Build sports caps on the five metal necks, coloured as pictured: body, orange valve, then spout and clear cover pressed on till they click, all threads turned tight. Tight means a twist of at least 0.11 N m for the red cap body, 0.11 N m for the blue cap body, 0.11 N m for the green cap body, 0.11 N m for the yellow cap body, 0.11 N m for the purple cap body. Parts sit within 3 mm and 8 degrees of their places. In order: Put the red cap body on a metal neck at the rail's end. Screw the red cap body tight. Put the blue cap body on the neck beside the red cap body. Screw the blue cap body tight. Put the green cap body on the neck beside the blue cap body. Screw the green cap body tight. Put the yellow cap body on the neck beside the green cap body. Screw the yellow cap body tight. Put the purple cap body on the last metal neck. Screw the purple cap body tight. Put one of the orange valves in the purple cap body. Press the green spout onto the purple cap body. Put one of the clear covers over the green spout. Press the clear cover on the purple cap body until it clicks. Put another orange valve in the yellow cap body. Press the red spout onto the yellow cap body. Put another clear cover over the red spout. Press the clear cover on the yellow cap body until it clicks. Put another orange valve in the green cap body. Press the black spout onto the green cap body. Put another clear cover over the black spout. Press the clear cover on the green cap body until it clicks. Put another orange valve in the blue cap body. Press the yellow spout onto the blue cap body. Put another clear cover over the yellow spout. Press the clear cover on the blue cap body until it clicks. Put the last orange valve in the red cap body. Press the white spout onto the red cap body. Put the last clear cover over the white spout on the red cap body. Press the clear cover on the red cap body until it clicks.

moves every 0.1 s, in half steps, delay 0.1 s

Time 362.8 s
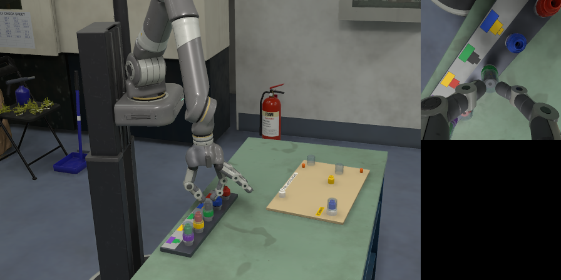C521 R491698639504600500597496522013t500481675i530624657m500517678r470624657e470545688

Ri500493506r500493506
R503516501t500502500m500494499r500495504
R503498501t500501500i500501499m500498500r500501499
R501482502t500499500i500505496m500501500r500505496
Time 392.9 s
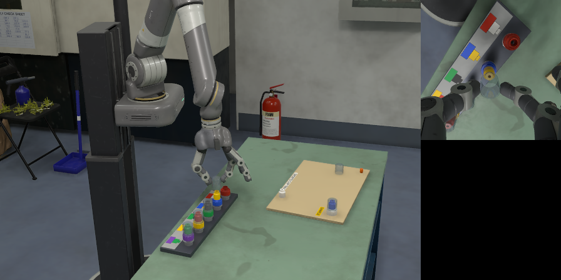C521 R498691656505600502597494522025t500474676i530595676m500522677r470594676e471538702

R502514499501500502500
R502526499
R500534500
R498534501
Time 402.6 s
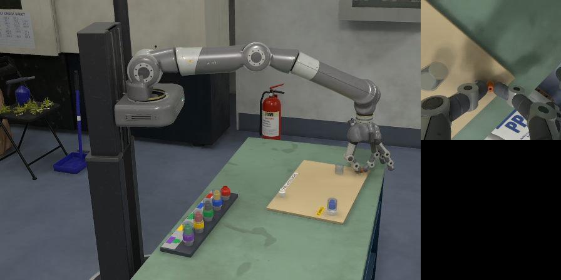C521 R630714718502600500598498522007t500483675i530599675m500513677r470597675e536614734

hold
hold
R500488500
R497474499
R486450497
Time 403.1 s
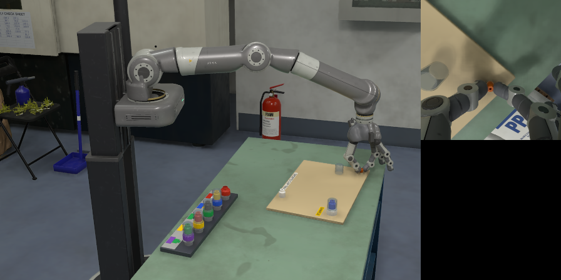C521 R630714718502600500598498522007t500483675i530595676m500513677r470595676e535614734

R470434490
R453434482
R436446476
R425458474
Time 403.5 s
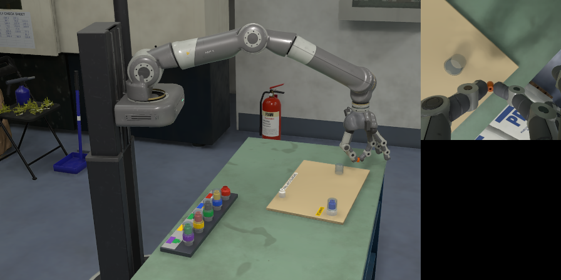C521 R624701716503600500598497522007t500483675i530595676m500513677r470595676e532595735

R410470469
R400482463
R390492460e453420492
R381498456e450426488
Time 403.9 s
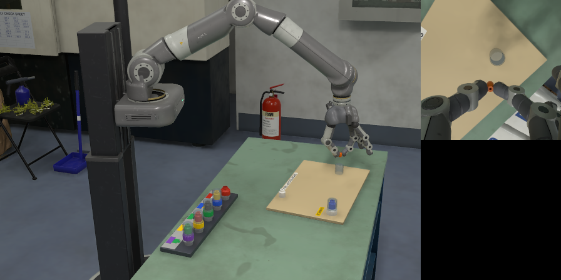C521 R605694709503600500598497522007t500483675i530595676m500513677r470595676e522573734

R376500455e448432480
R374502456501500502500e448438476
R376502455
R376500455
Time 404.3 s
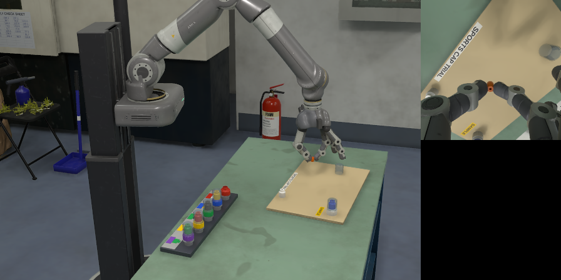C521 R578694700504600501597496522006t500483675i530595676m500513677r470595676e511557730

R376500455
R376500455
R377500456500500500500
R377500456
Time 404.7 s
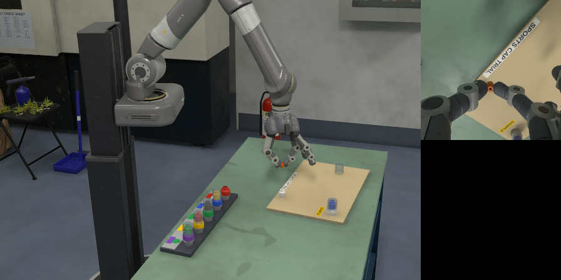C521 R551694690504600501597496522006t500483675i530595676m500513677r470595676e498547723

R376500455
R378502455
R385502458
R397502463
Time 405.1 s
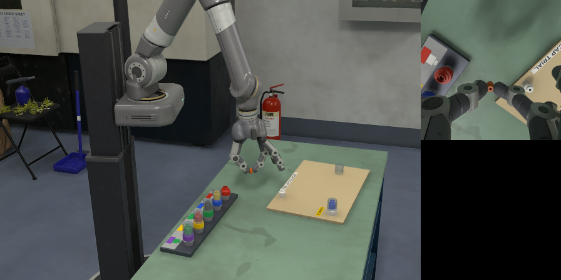C521 R523694680504600501597495522006t500483675i530595676m500513677r470595676e485540715

R424506472
R455510483
R479510492
R492506498
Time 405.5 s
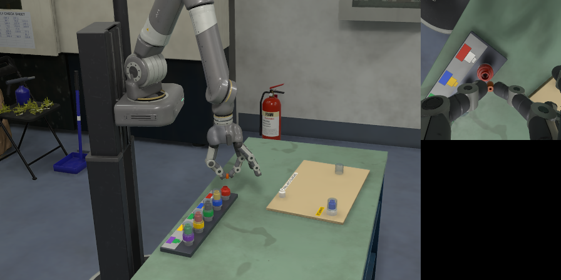C521 R506695674504600501597495522006t500483675i530595676m500513677r470595676e477538709

hold
hold
R500508500501500497500
R500516500t500511496m500482492
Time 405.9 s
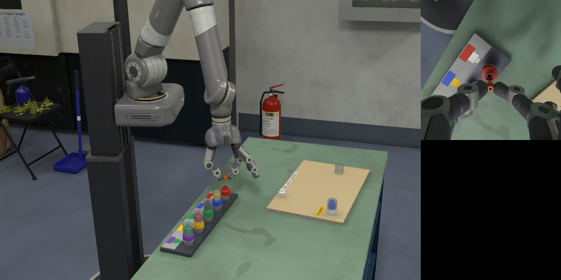C521 R505696674504600501597496522006t500483675i530595676m500513677r470595676e477538708

R500524500501500497500t500512496m500481492
R500530500
R500530500t500512495
R500522500
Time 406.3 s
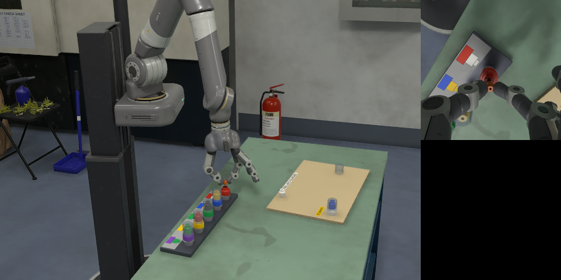C521 R505701674506600501597494522006t500484675i530595676m500513677r470595676e478541703

R501514502
R501510502
R501510502
hold
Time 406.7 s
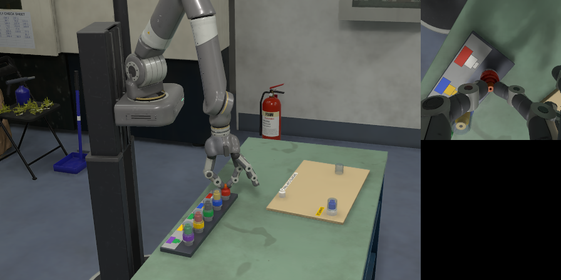C521 R505704673506600501597494522006t500484675i530595676m500513677r470595676e480543700

hold
R500504500t500506498m500490496
R500500500t500500501m500499500
R500500500t500499500m500501500
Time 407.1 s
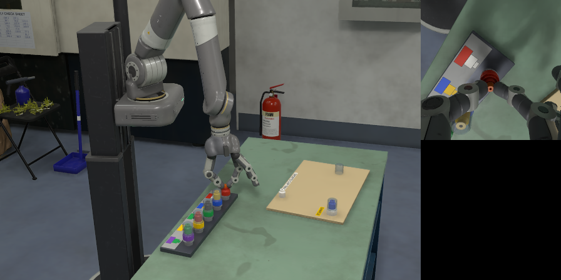C521 R505704673506600501597494522007t500483675i530595676m500513677r470595676e480543700

Rt500497500m500502500
Rt500496499m500503499
Rt500494500i500508496m500507500r500508496
Rt500493500i500517491m500507500r500516491
Rt500495501i500520488r500517490
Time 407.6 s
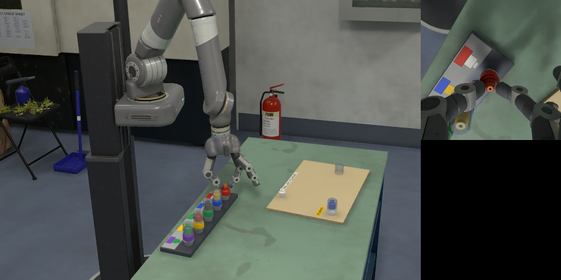C521 R505704673506600501597494522017t500478675i530599675m500519677r470599674e480543701

R500498500t500498501i500519487r500516490
R500488500i500513490r500512491e499492517
R502476499i500509492r500510492
R515474502i500505495r500508494
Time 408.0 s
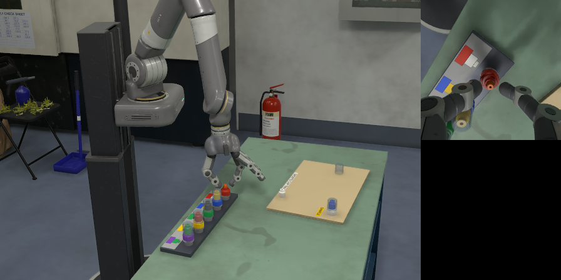C521 R505702673506600501597494522024t500475676i530620661m500522678r470618662e479542702

R537478503i500503497r500505497
R570488504r500502498
R602494505499500503500t500496500m500505501
R622500507t500495500i500501500r500501499
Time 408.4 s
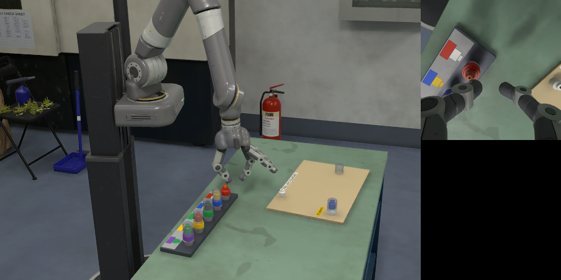C521 R516698674506600501597494522024t500475676i530624657m500522678r470623658e482541707

R630502509
R625502508500500500500m500502500
R610502507500500500500
R581506506
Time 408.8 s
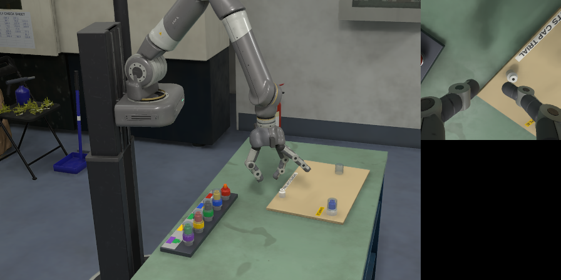C521 R544699676504600501597496522033t500471676i530625657m500527678r470625657e496548713

R549508503
R522506501499500498500
R504504500
hold
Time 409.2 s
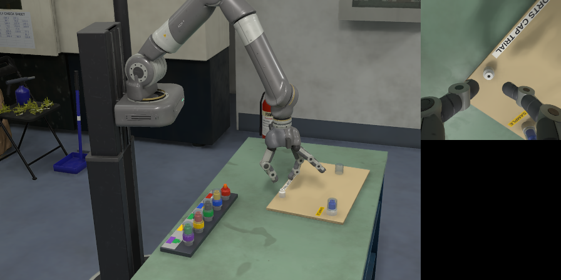C521 R553700676503600501597497522034t500470676i530625657m500527678r470625657e503553715

hold
hold
hold
R500508500
R500520500
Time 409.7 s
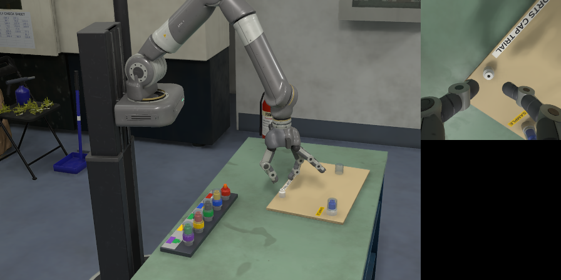C521 R553700676504600501597496522034t500470676i530625657m500527678r470625657e503553714

R500534500
R498542501
R498540501e522526494
R500532500t500505500m500495500
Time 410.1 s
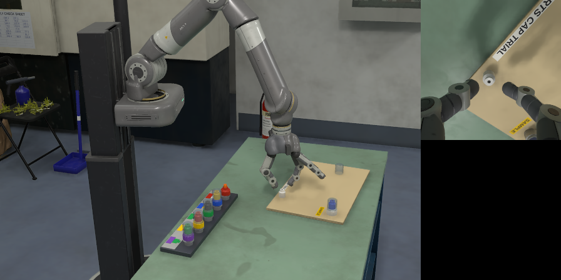C521 R553707676504600501597496522034t500470676i530625657m500527678r470625657e506557712

R500520500
R498512501t500506500m500495500
R500506500500500500500t500506500m500495500
R500504500t500505500m500495500
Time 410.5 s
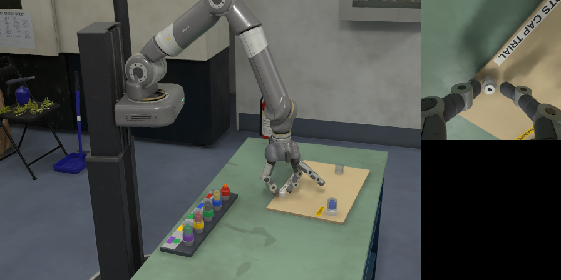C521 R553712676504600501597496522025t500475676i530625657m500523678r470625657e509561711

Rt500505500m500495500
Rt500501499m500498499
Rt500504498i500498501m500493497r500497502
R500502500t500507497i500495505m500488495r500493506
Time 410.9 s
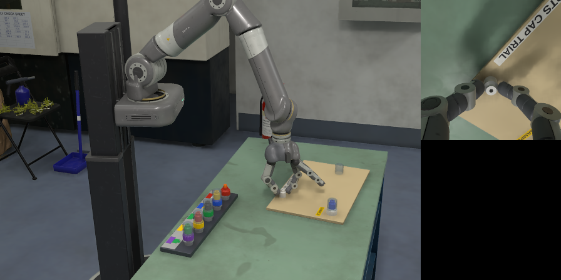C521 R553712676504600501597496522019t500478676i530625657m500520678r470625657e509561711

Rt500509497i500493506m500486495r500493506
Ri500492506r500492506
Ri500492506r500492506
Ri500492506r500492506
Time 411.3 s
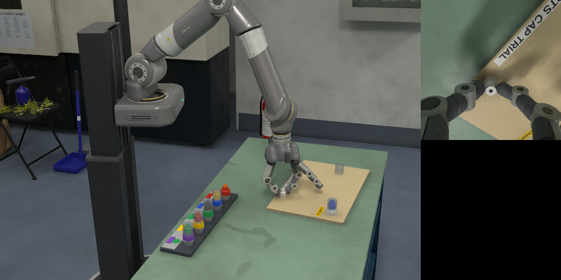C521 R553713676504600501597496522016t500479676i530616664m500518678r470616664e509561711

Ri500492505r500492505
Ri500492505r500492505
R500498500i500492505r500492505
R500488500i500492505r500492505
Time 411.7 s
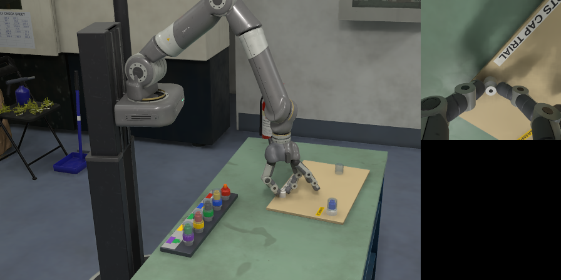C521 R553713676504600501597496522016t500479676i530607670m500518678r470606670e509561711

R497474499i500492504m500488496r500492504
R483450499
R464432499i500496502r500496502
R431426495i500496502r500497501
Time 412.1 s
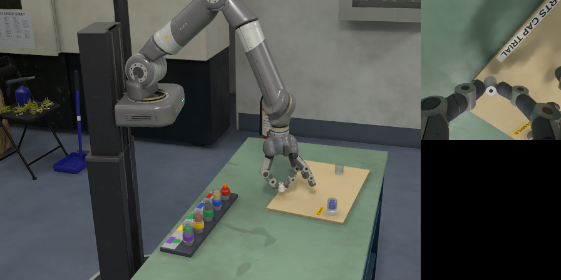C521 R550705676504600501597496522016t500479676i530598675m500519678r470598675e506557713

R400432494
R380454492
R371478493
R375494492
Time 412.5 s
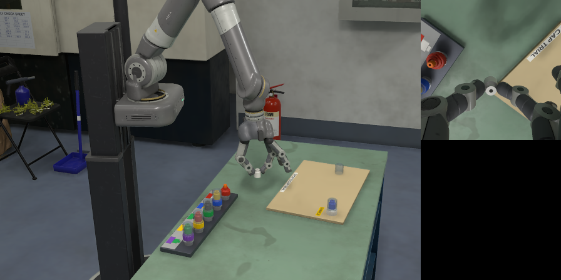C521 R528692675504600501597496522016t500479675i530595677m500519678r470595676e489542714

R388502494
R418506497
R451510497
R480508498
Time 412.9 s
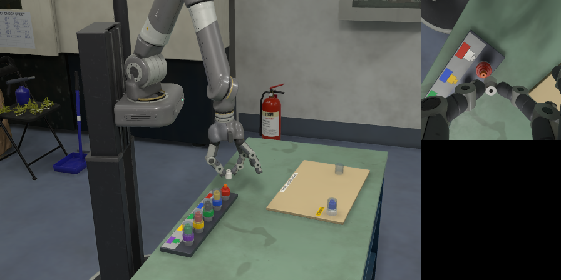C521 R507693674504600501597495522016t500479675i530595677m500519678r470595676e476537712

R496506500
hold
R500502500
hold
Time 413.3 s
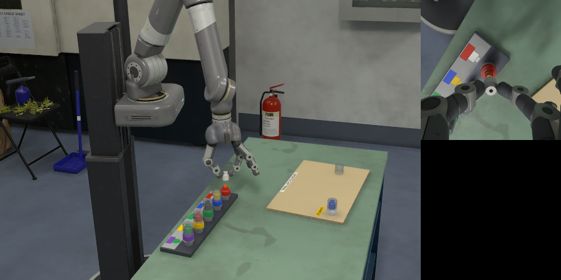C521 R505694674504600501597496522016t500479675i530595677m500519678r470595676e476537711

R499500498
Rt500510496i500502499m500484493r500502500
R498506501t500518493i500504498m500473488r500504499
R498516501501500497500t500523490i500503498m500465482r500502499
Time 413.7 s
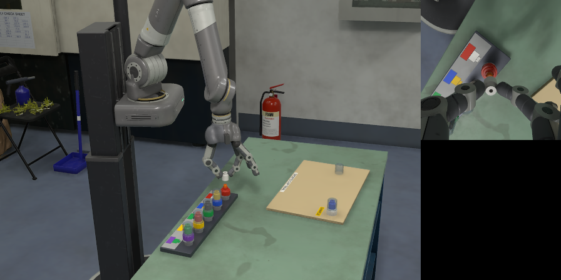C521 R505694673504600501597496522016t500479675i530595676m500518678r470596676e476537710

R497528499t500523489i500500499r500499500
R497532499t500523489i500498501m500465482
R500528500r500498501
R501522502
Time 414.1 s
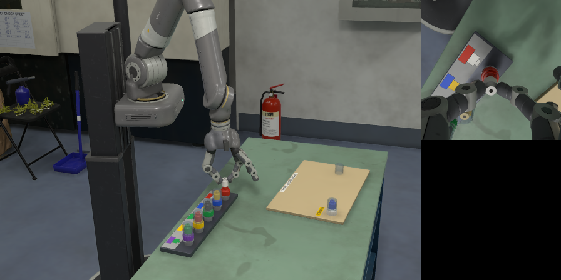C521 R505700674505600501597495522013t500481675i530596675m500517677r470596675e478540706

R500518500i500499501
R500518500
R500516500
R500518500
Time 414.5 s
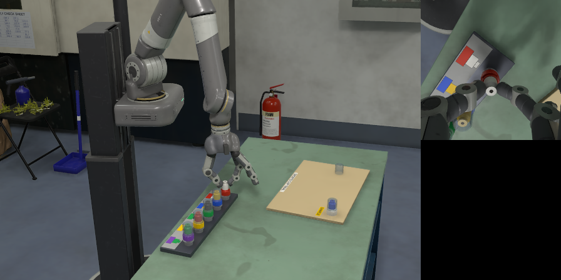C521 R505703674505600501597495522014t500481675i530595676m500518677r470595676e480542703

hold
hold
R500508500t500517493m500472487
R500498500t500506498m500490497
Rt500499500m500501500
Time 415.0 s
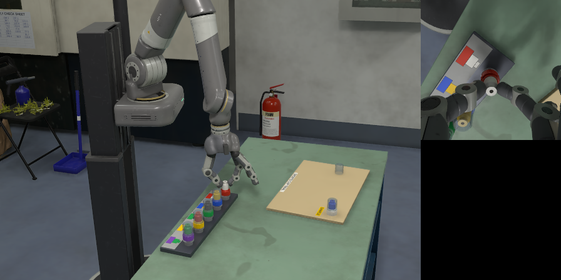C521 R505702674505600501597495522014t500481674i530595677m500518677r470595676e480542703

R500500500t500498500m500502500
Rt500497500m500503500
Rt500496500m500503500
Rt500492500i500514492m500507500r500514492
Ri500517491r500517491
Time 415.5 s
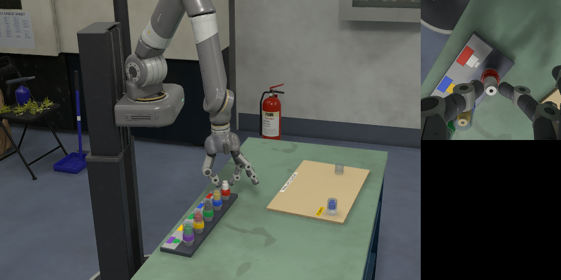C521 R505702674505600501597495522021t500477675i530595677m500521678r470595676e480542703

Rt500495501i500517490r500517490
Ri500514490r500516489
R500492500i500511491r500513490
R501480502i500512490e498488523
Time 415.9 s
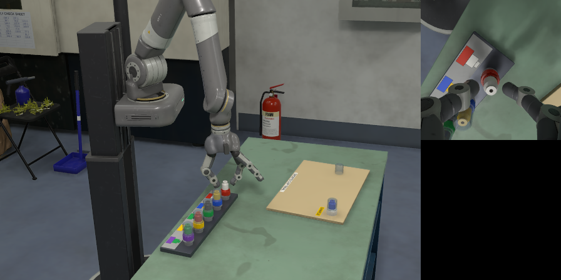C521 R505702674505600501597495522034t500471676i530613667m500527678r470615665e480542703

R510466505r500505496
R523458511i500505496
R548466520i500502498
R577482533t500497500m500503500
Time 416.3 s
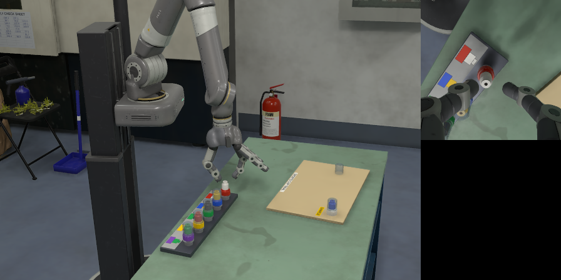C521 R507696675505600501597495522034t500470676i530624658m500527678r470623658e478538710

R602496543t500496500m500504500r500502498
R612500548
R616500551
R619500551
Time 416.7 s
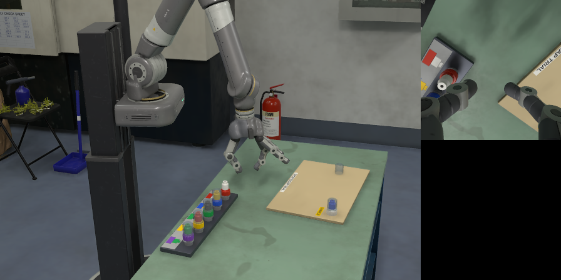C521 R528693683504600501597496522040t500467676i530624657m500531678r470623659e487540718

R619500551r500503497
R619500551
R617500552
R616500551
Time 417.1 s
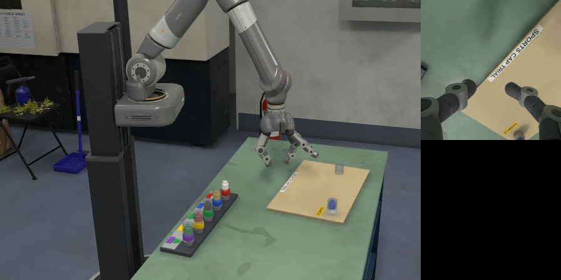C521 R554693695504600501597496522042t500466676i530624657m500531678r470623659e499547726

R618500550e552544534
R618500550e552550534
R618500550e551554530
R618504550e550560528
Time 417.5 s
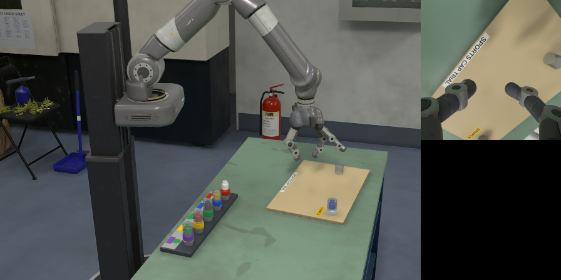C521 R580693706504600501597496522042t500466676i530624657m500531678r470622659e511557734

R608512546
R596518542
R570522530
R541526517
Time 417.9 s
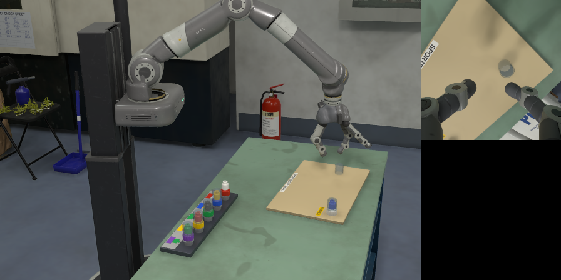C521 R604696716504600501597496522042t500466676i530624657m500531678r470622659e522572739

R518522506
R506512501
R502504499501500497500
R499502498
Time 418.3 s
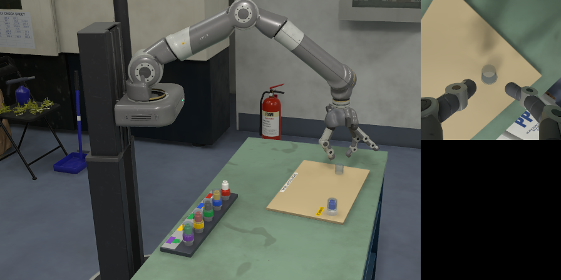C521 R609700719504600501597496522042t500466676i530625657m500531678r470622659e526578740

hold
hold
hold
hold
R500506500
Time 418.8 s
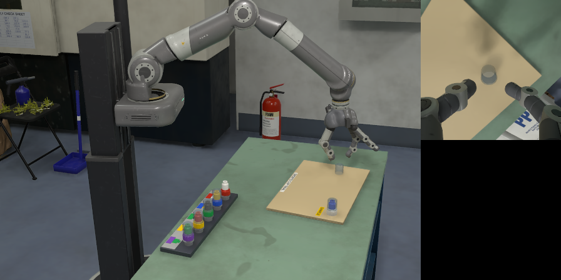C521 R609700719505600501597495522042t500466676i530625657m500531678r470622659e525578739

R500516500
R500530500
R500538500
R500536500
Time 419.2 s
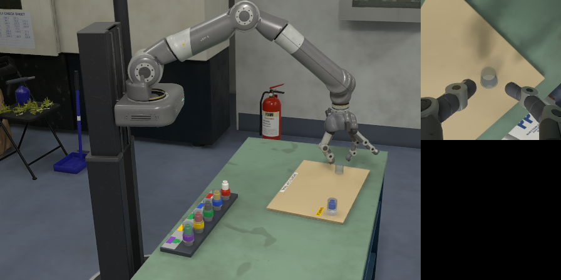C521 R609705719505600501597495522042t500466676i530625657m500531678r470622659e526580739

R500526500t500504500m500497500r500502498
R500518500t500505500m500496500
R500510500t500505500m500496500
R500506500t500505500m500496500
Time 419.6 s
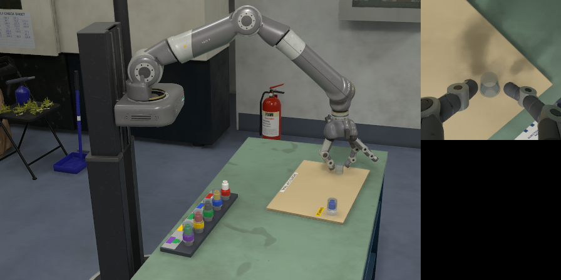C521 R609710719505600501597495522036t500470676i530625657m500529678r470622660e528584739

Rt500505500m500496500
R500502500t500505500m500496500
Rt500505500m500496500
Rt500501500m500499500
